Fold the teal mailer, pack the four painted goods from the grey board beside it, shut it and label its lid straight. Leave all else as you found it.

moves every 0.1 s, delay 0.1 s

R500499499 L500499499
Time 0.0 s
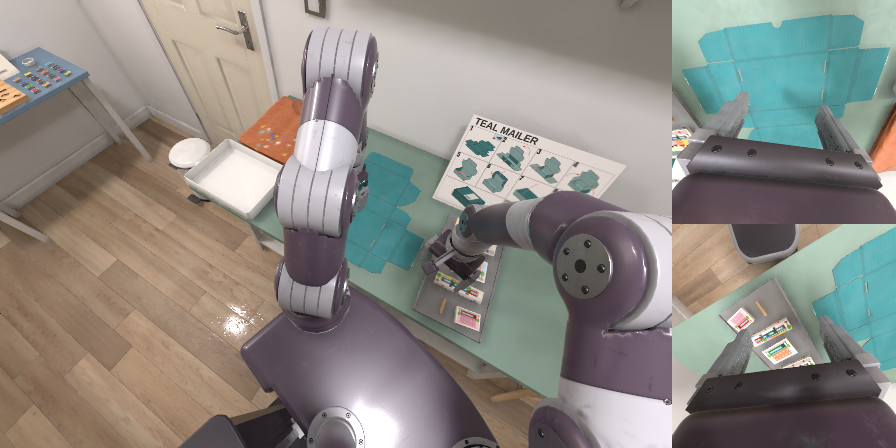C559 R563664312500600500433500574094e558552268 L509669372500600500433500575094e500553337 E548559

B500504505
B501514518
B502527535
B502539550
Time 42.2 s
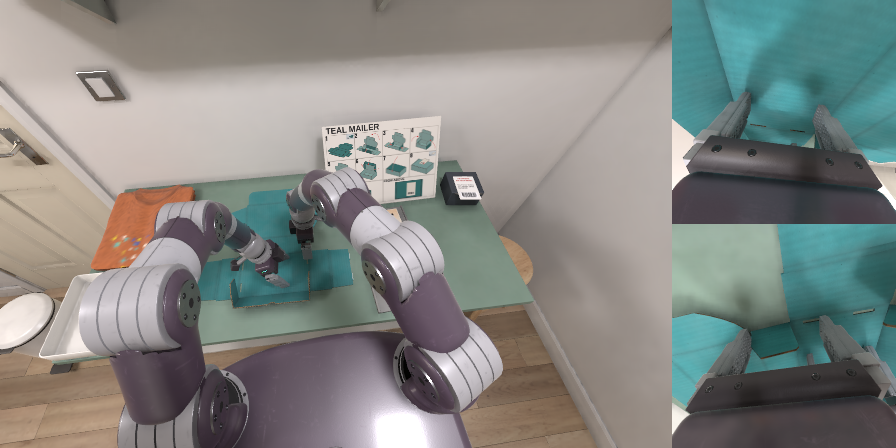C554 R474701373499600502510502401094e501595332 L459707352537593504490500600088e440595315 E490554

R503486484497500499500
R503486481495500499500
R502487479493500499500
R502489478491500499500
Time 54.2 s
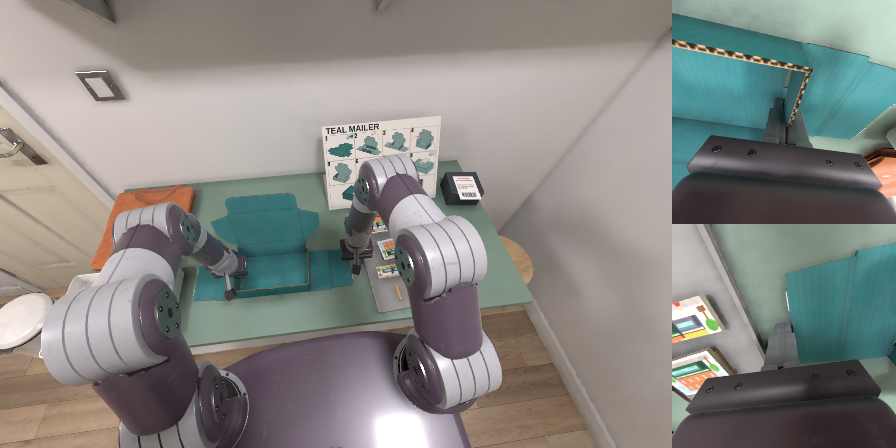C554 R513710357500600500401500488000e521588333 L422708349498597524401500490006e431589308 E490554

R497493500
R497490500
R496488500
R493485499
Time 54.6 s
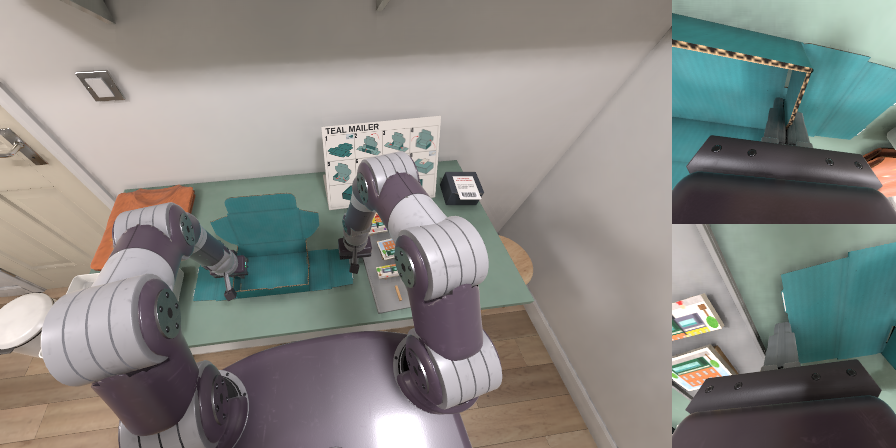C554 R512707357500600500401500488000e520586332 L422708349498597524401500490006e431589308 E490554

R490483499
R486482499501500501500 L499507499
R484483498503500502500
R481487497508500504500
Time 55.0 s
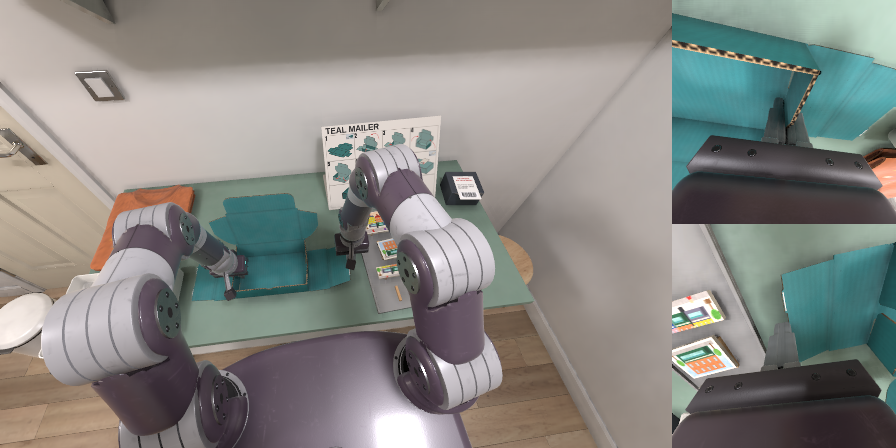C554 R509700357500600501401500488000e518580329 L422708349498597524401501490006e431589308 E490554

R478490497511499506500
R477495497513499507500
R477500497515500508500
R476503496516500510500
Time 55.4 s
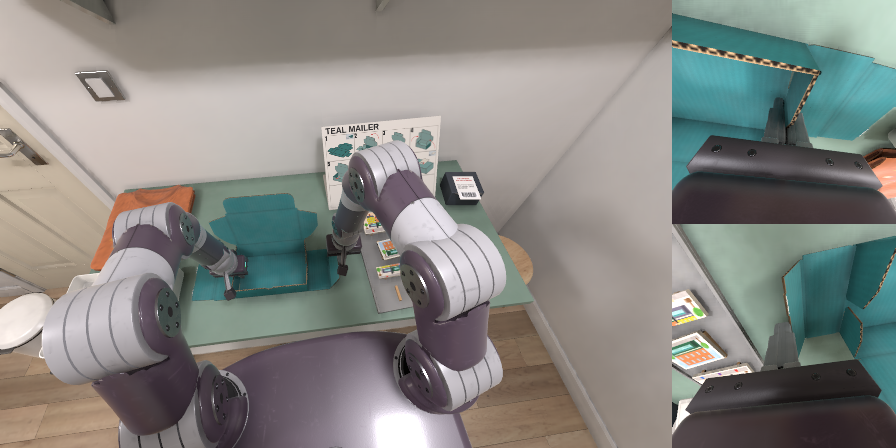C554 R501696356493598516401495487000e516575324 L422708350498597524401501490006e430590308 E490554

R473506495515500511500
R476509495512499510500
R483509497509499508500
R496504498506499505500
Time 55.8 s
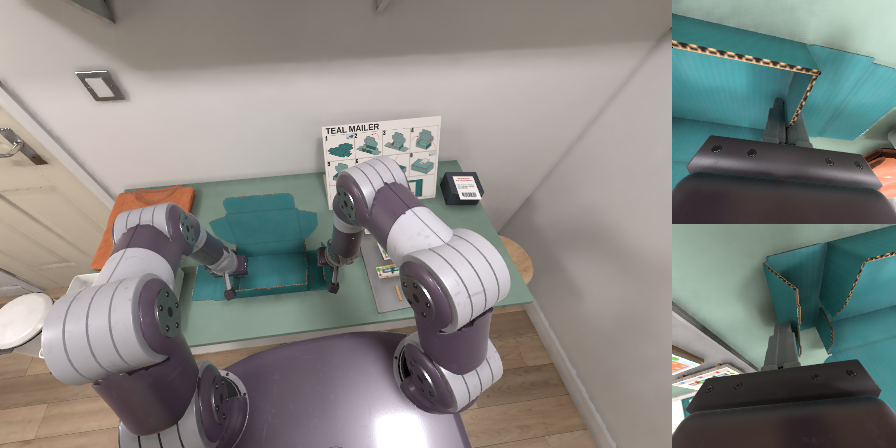C554 R491698355479590537402484485000e511579319 L422708350498597524401501490006e431589308 E490554

R511496500504500501500
R522490502504501498500
R529489503504501495500
R531492504504502492500
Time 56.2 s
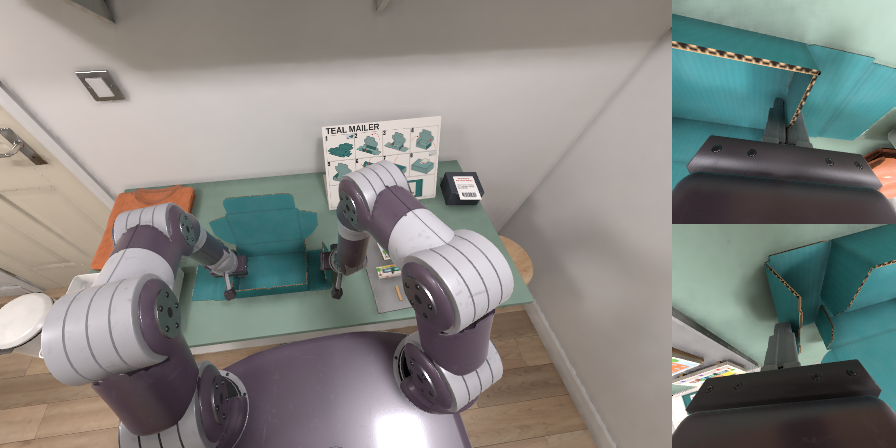C554 R495697355477586545403483484000e514579319 L422708350498597524401501490006e431589308 E490554

R531496504504504489500
R526502503503503491500
R520509502501502498500
R515516502500501504500
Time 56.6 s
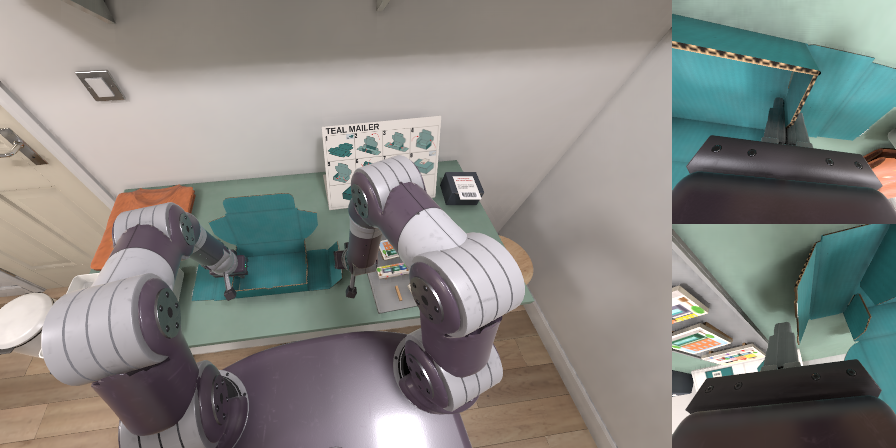C554 R508695356489586550401495487000e518577319 L422708350498597524401501490006e431589308 E490554

R511522502499501509500
R505522500499501509500
R500518498499500506500
R498510499500500503500
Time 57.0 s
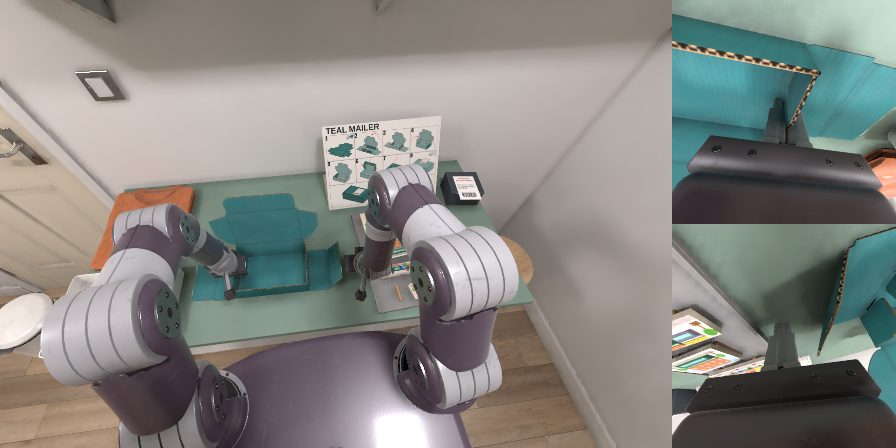C554 R512704357481585549402485488000e524586324 L422708349498597524401501490006e431589307 E490554

R499504499
hold
hold
hold
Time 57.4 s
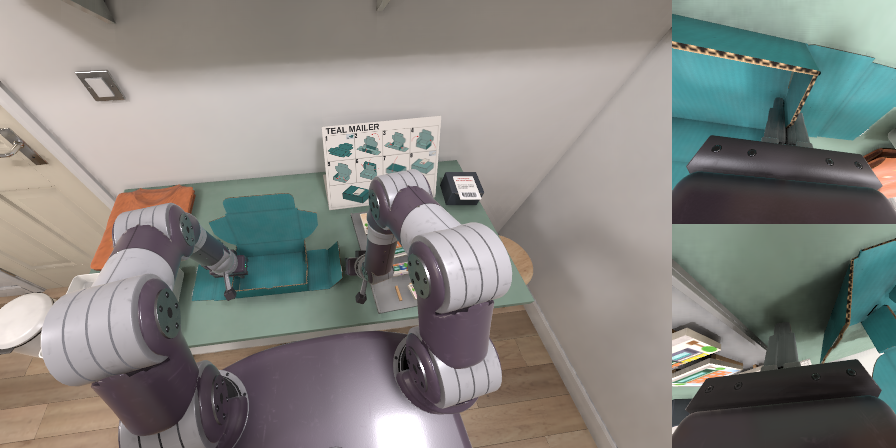C554 R512707357479584549402483488000e525590326 L422708350498597524401501490006e431590308 E490554

hold
R499499501
hold
R499500501
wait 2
R492500499
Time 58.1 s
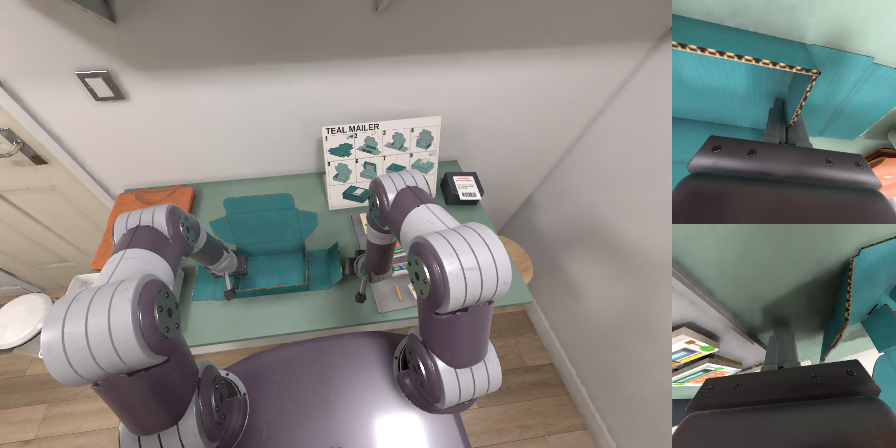C554 R512707357479584549402483488000e525590326 L422708350498597524401501490006e431590308 E490554

R483500499
R476499499
R473499498
R478500498
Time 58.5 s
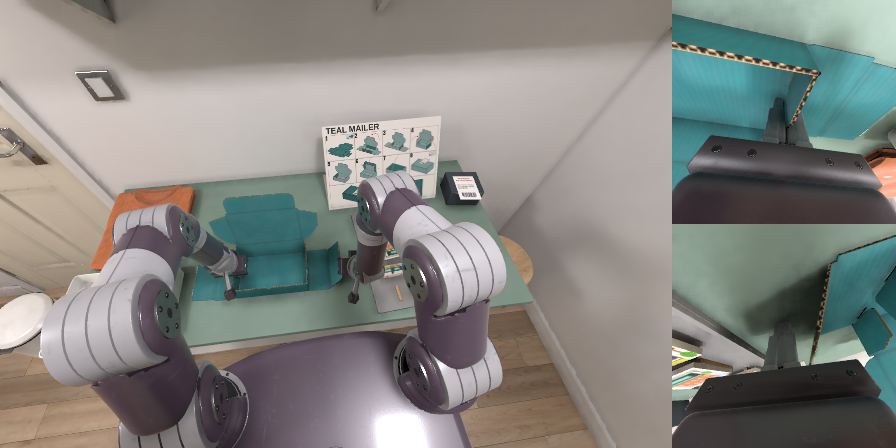C554 R505707357479584550402483488000e519590324 L422708350498597524401501490006e431590308 E490554

R486500498
R490500499
R492499499
R494496500
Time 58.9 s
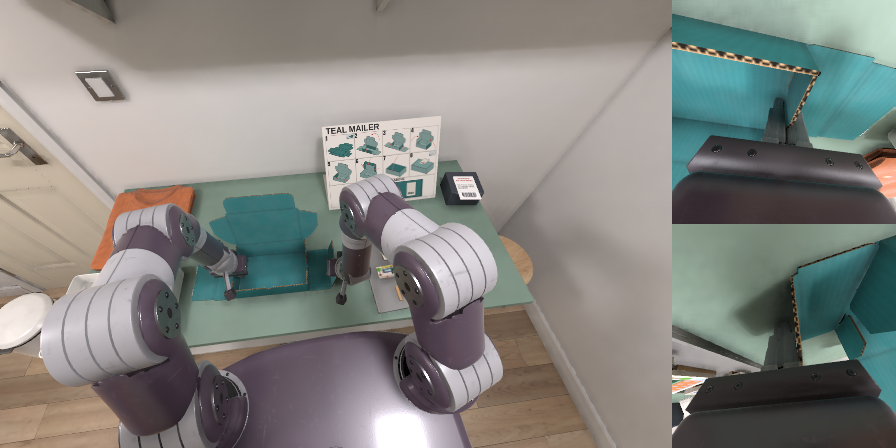C554 R498707356479584550402483488000e513590322 L422708350498597524401501490006e431590308 E490554

R496493500
R497491500
R496489500
R494485500
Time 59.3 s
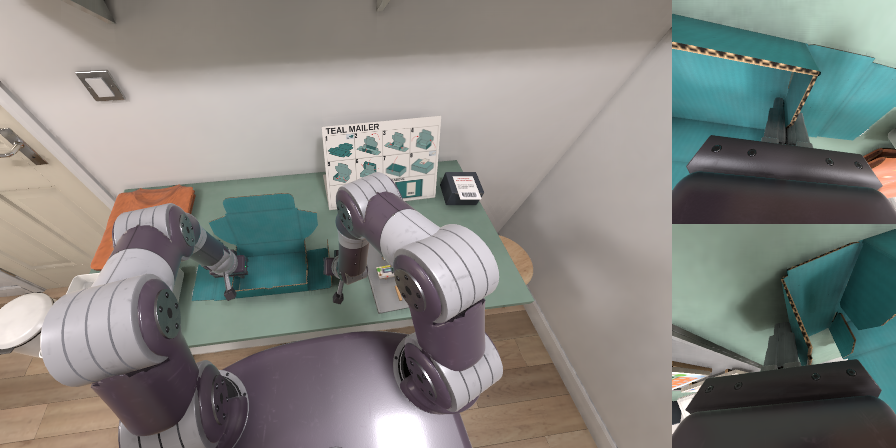C554 R496705356479584549402483488000e512587321 L422708350498597524401501490006e431590308 E490554

R492483499
R491482499501500501500
R490482499502500503514
R488482499503500507500
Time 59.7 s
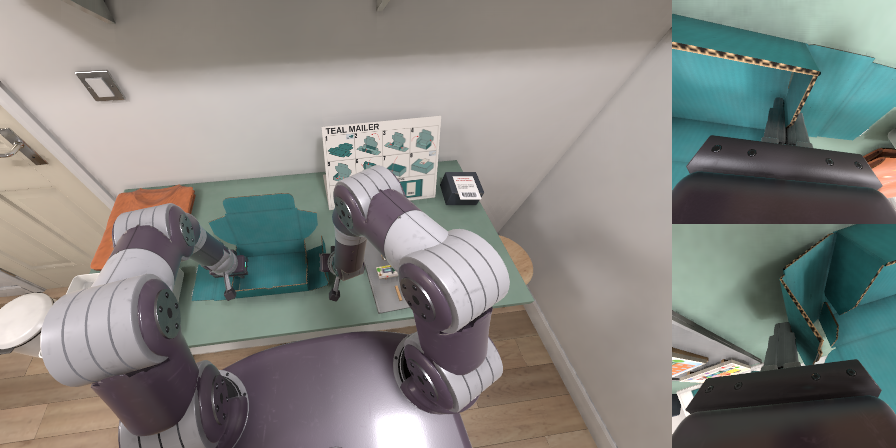C554 R493698356479584550402483488000e511581318 L422708350498597524401501490006e431590308 E490554

R485485499504501510534
R482493499503501512500
R480500498501501512515
R481502498501500508500
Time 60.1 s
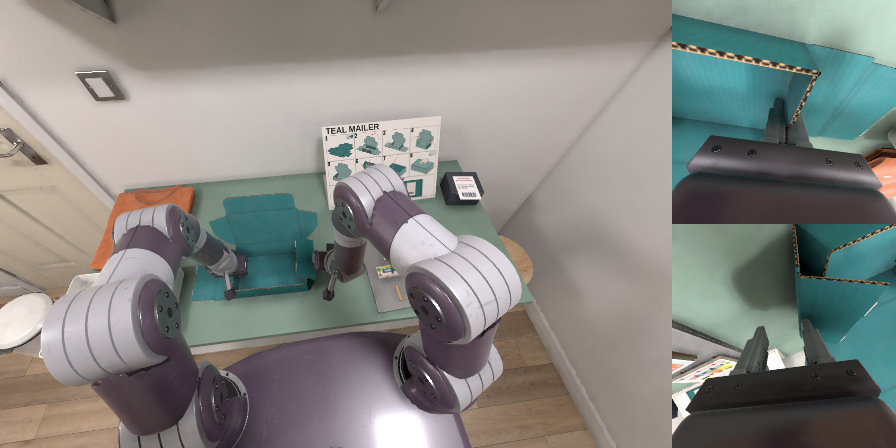C554 R487692355469578554405470488047e511578315 L422708350498597524401501490006e431590308 E490554

R483503499501500504495
R484503499501500502500
R484503500501500500491
R484503500501500498500
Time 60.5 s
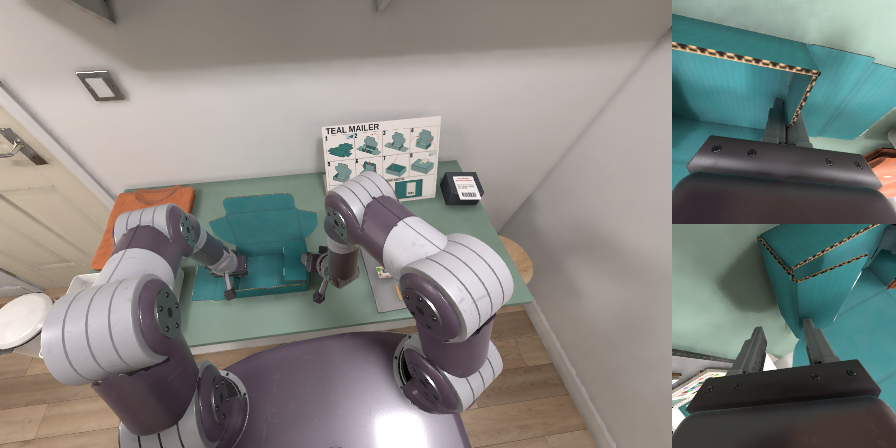C554 R479692355463574556408462489053e507581314 L422708350498597524401501490006e431590308 E490554

R486502500501501496496
R489502501502500494500
R492504502503500490500
R495506503504500484500
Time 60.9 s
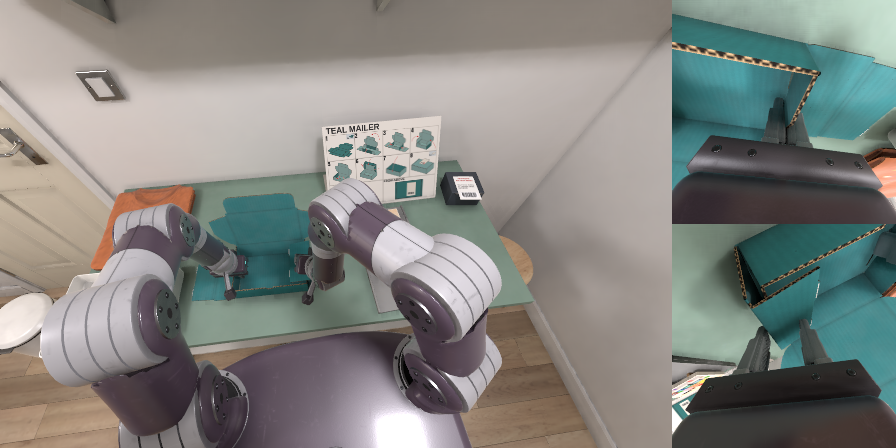C554 R473693354467575558406467488042e502582311 L422708350498597524401501490006e431590308 E490554

R497508504504500479500
R500511504502500481500
R503514504501501486492
R507519505501501491500
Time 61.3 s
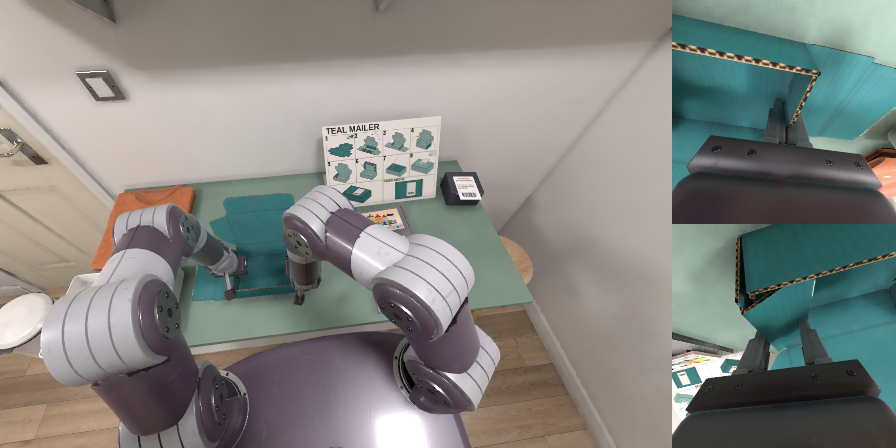C554 R471695356486577562401493487044e493584310 L423708350498597524401501490006e431590308 E490554

R506519509501501495495
R504514506501501496500
R505513504500502495469
R506510503
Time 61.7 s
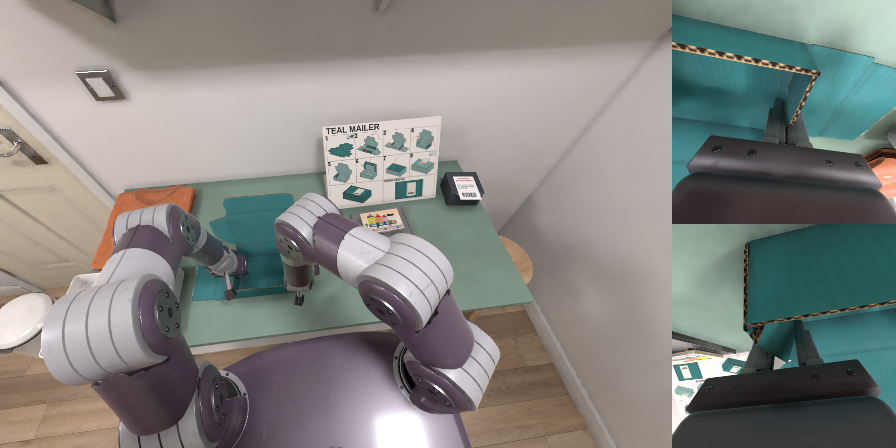C554 R473702358494577563401502488031e489590312 L423708350498597524401501490006e431590308 E490554

R506507503
R506506502
R506505502501502496500
hold
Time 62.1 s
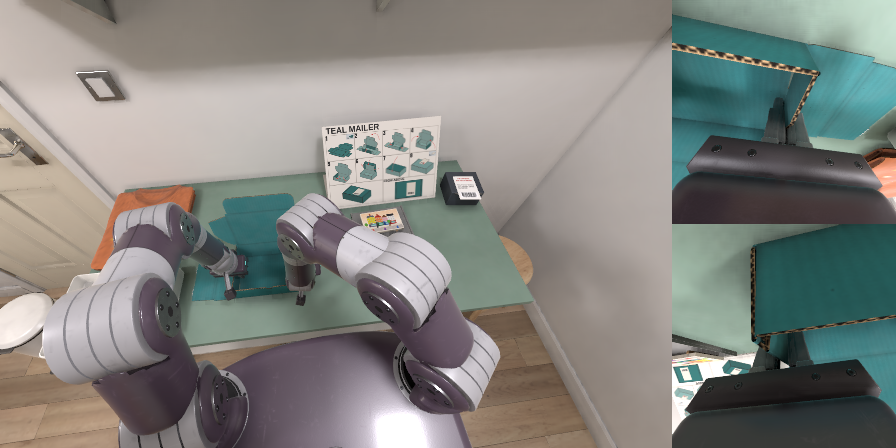C554 R474703359494578562401502488015e489591313 L422708350498597524401501490006e431590308 E490554

hold
hold
hold
R504504502
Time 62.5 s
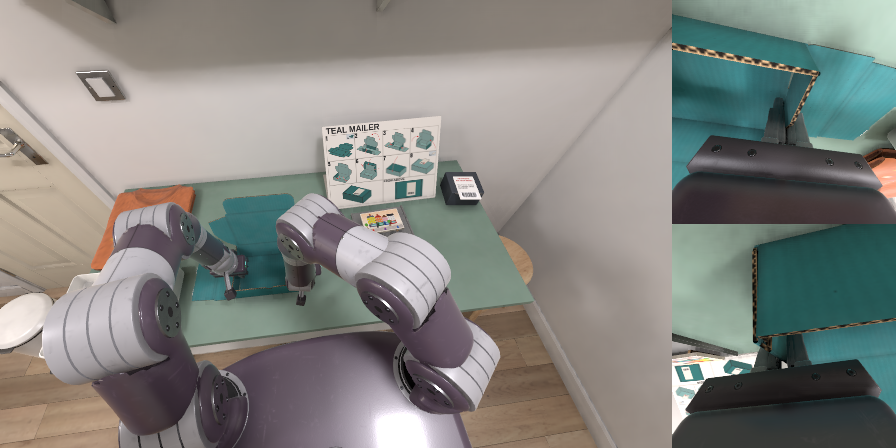C554 R474703359495578562401503489013e489591313 L422708350498597524401501490006e431590308 E490554

hold
hold
R504505502
R504506502
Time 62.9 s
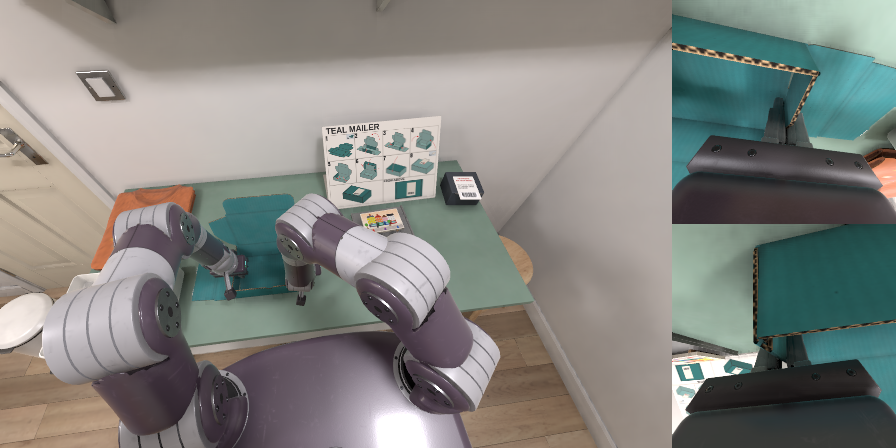C554 R474703359496578562401503489013e489591313 L422708350498597524401501490006e431590309 E490554

R504508502 L500505499
R504510502 L500503499
R504512502 L500502499
R504514502 L500501499500500501527
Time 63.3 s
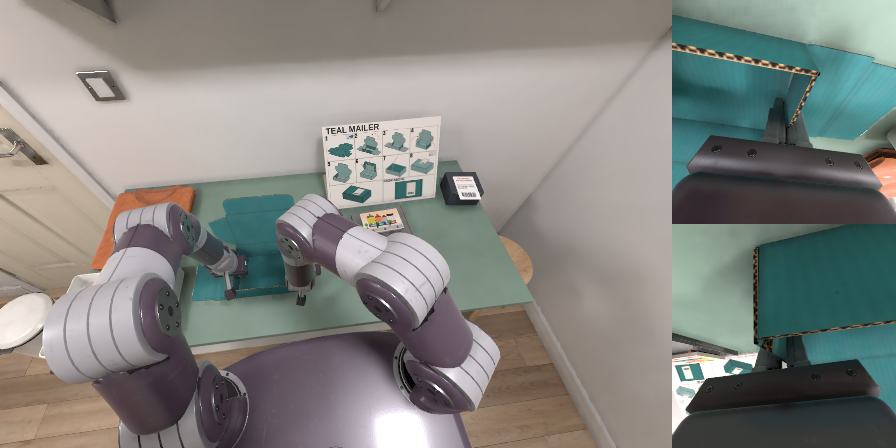C554 R474704359495578562401503489013e489592313 L422708350498597524401501490006e431590309 E490554

R504515502 L501500499
R504516502501501497510
R500501502500500500500 L500501502500500500500
hold
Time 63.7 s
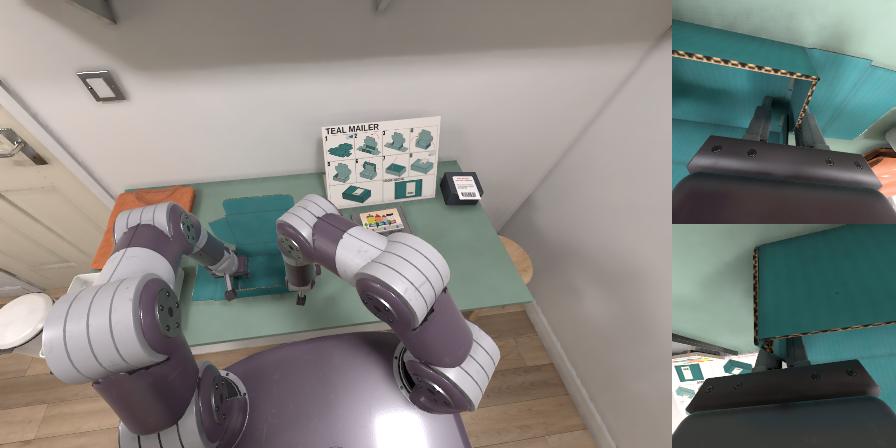C554 R474705359495578562401503488021e489592314 L422708350498597524401500490033e431589309 E490554

hold
hold
R500498499501501499489
R501499499501501499494
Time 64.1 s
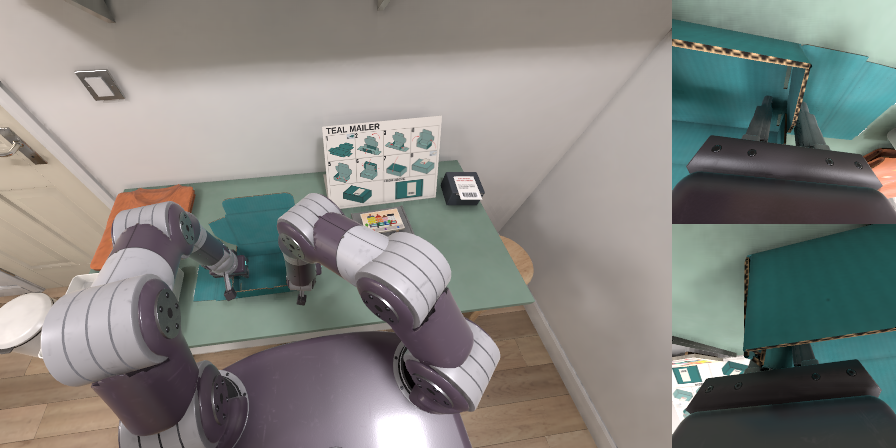C554 R474704359494578562401502488023e490591312 L423708349498597524401501490033e431589307 E490554

hold
R501500499501501499494 L500501499
R502500499
R502500499501501498500
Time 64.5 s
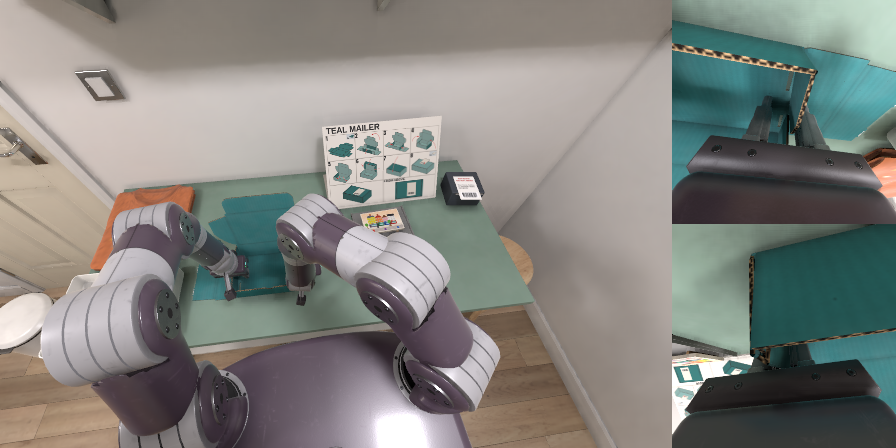C554 R474704358495578562401503489016e489592312 L423708349498597524401501490033e431589307 E490554

R503501499501501498494
R504501499502501498500
hold
R504500500501501498500
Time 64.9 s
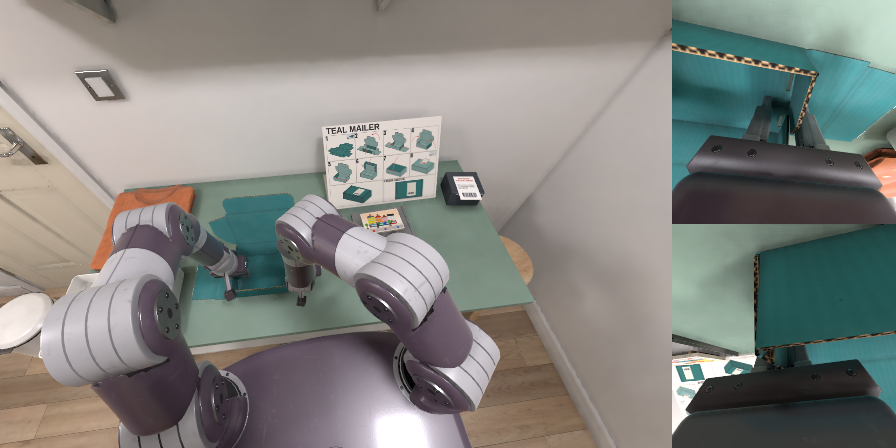C554 R475704358496578563401504489013e489592312 L423708349498597524401501490034e431589307 E490554

R503500500501501498495
hold
R503500500
hold
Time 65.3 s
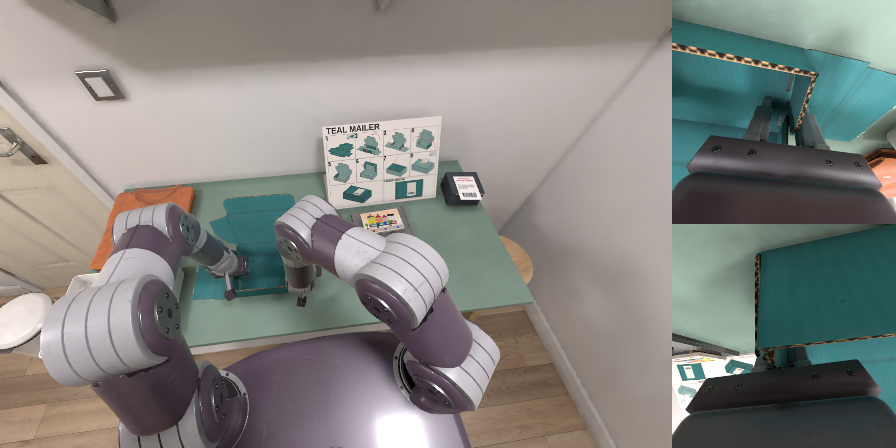C554 R475704358497578563401505489013e489592312 L423708349498597524401501490034e432589307 E490554

hold
R503501500
hold
R502501500
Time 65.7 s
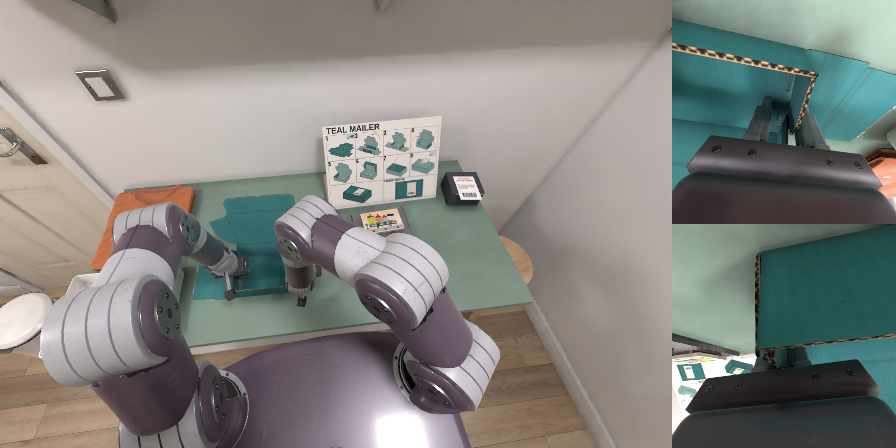C554 R475705358497578563401504489013e489592312 L423708349498597524401501490034e432589307 E490554

R502502500
R502503500
R502504500
R502505500
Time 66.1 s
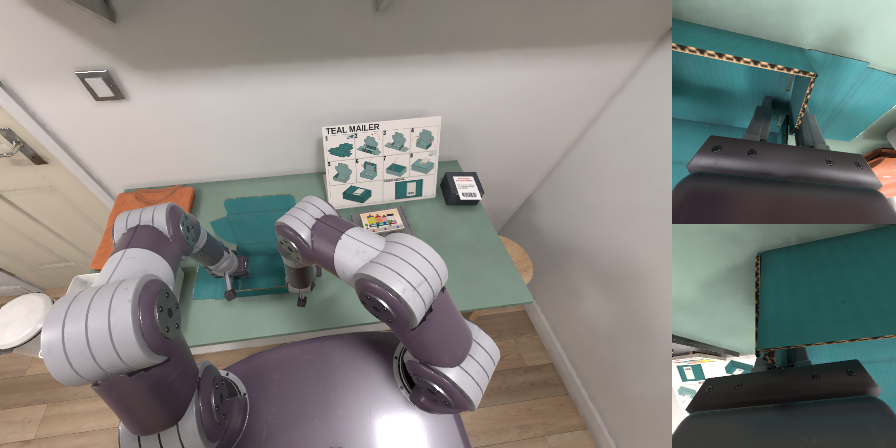C554 R475705358496578563401504489013e489593312 L423708349498597524401501490034e431589308 E490554

R503506500
R503507501
R503508501
hold
R503509500
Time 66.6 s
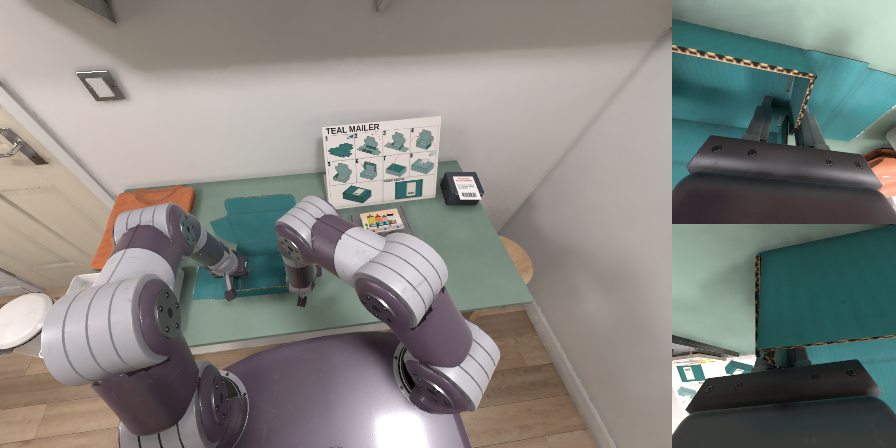C554 R475705359496578563401504489013e489593313 L423708350498597524401501489033e431589308 E490554

R503510500
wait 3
R503511500501501497505
hold
R503512500
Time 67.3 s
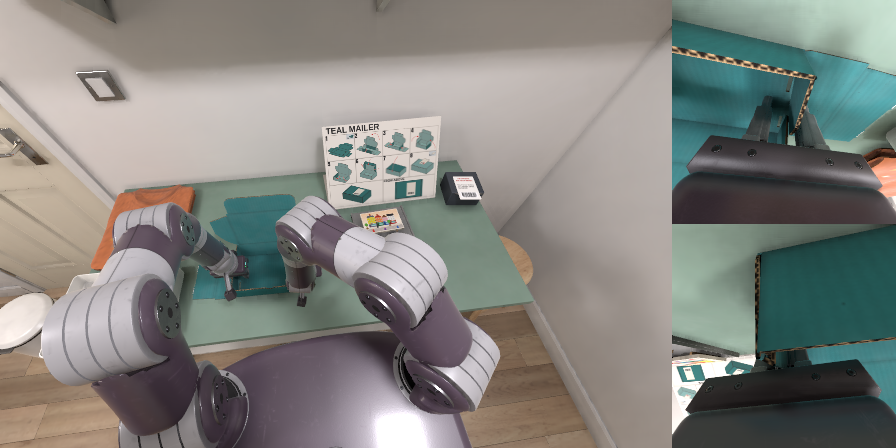C554 R475705359496578563401504489014e489593313 L422708350498597524401500489033e431589308 E490554

hold
hold
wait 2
R502512501501501497507
hold
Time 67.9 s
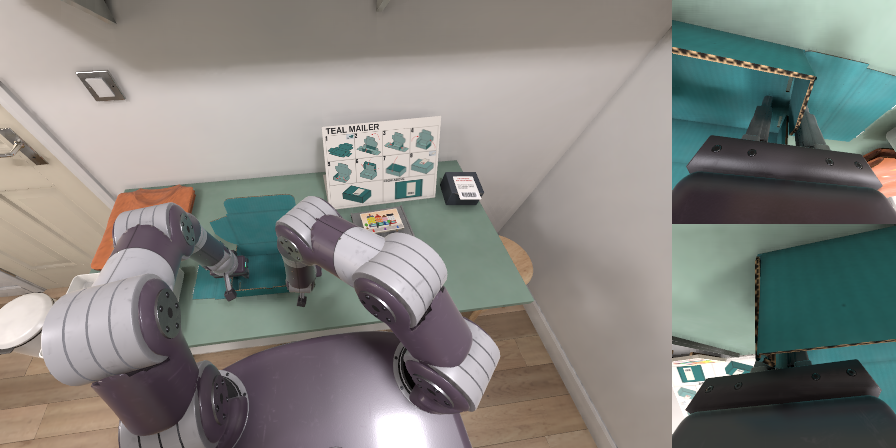C554 R475705359496578562401504489014e489593313 L422708350498597524401500490033e431589308 E490554

R502512501502501498507
hold
hold
hold
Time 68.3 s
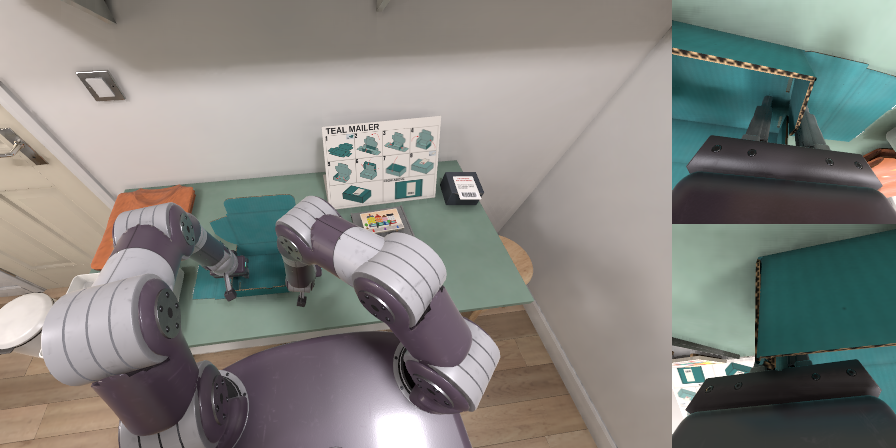C554 R475706359497579562401504489014e488593313 L422708349498597524401500490033e431589308 E490554

hold
hold
hold
hold
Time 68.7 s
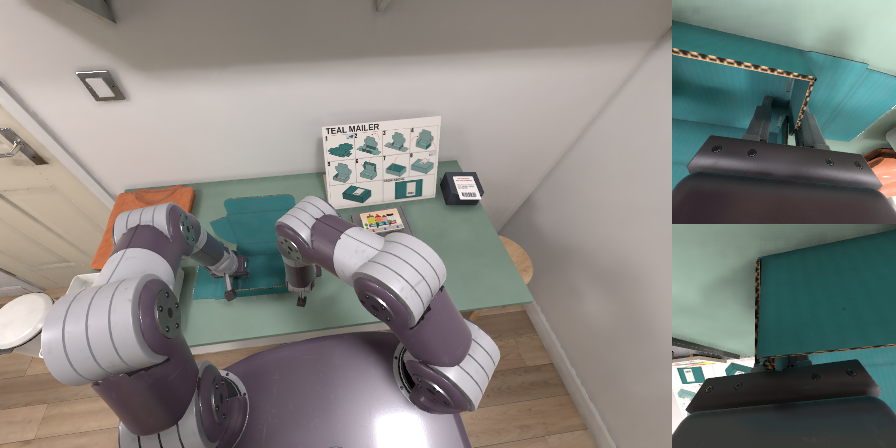C554 R475706359497579561401504489014e489593313 L422708349498597524401500490033e431589308 E490554

hold
R502511501503501498509
hold
hold
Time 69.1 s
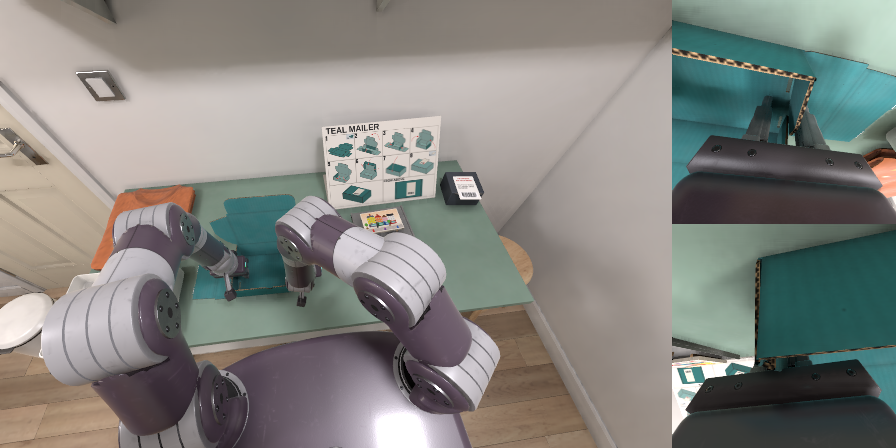C554 R475706359497579561401504490015e488593313 L422708349498597524401500490033e431589308 E490554

R502511502
hold
hold
hold
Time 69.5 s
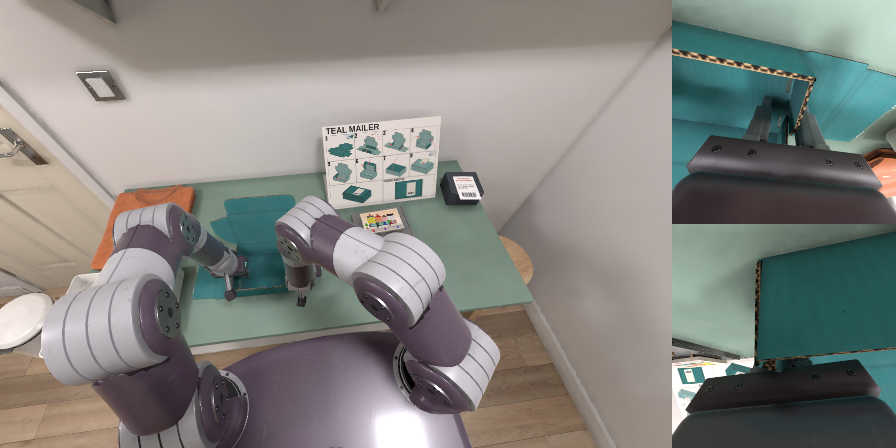C554 R475706359497579561401504490015e488594314 L422708350498597524401500490033e431589308 E490554

hold
hold
hold
hold
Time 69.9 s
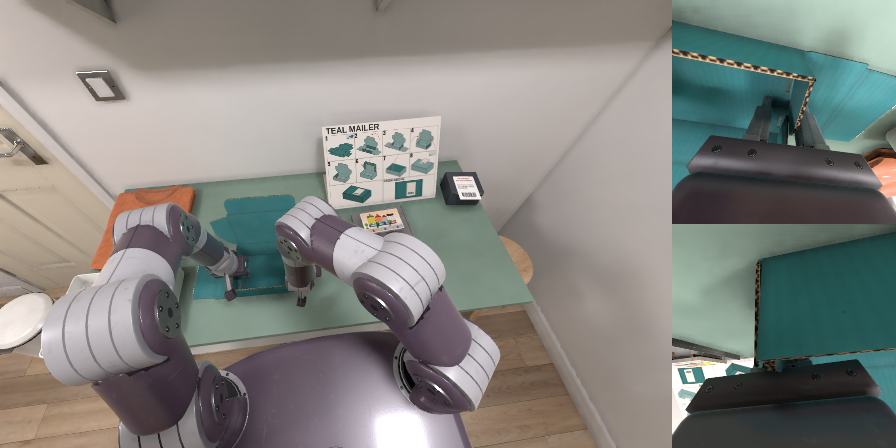C554 R475706359497579561401505490015e488594313 L422708349498597524401500490033e431589308 E490554

hold
hold
hold
hold
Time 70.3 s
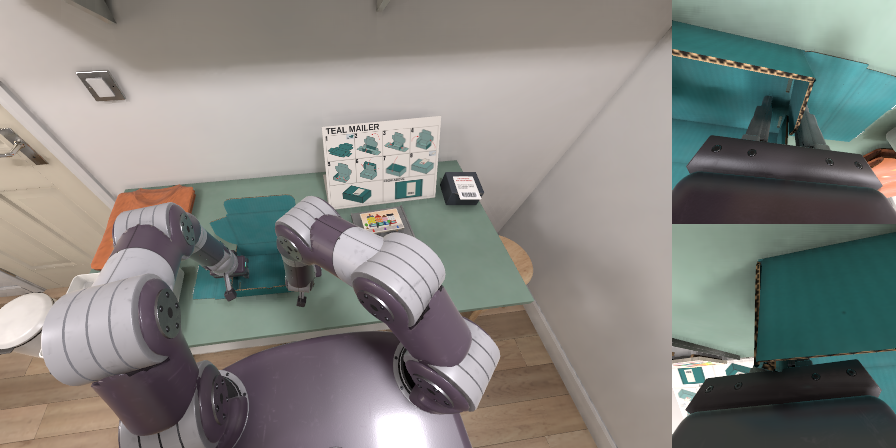C554 R475707359497579561401505490015e488594313 L422708349498597524401500490033e431589308 E490554

hold
hold
hold
hold
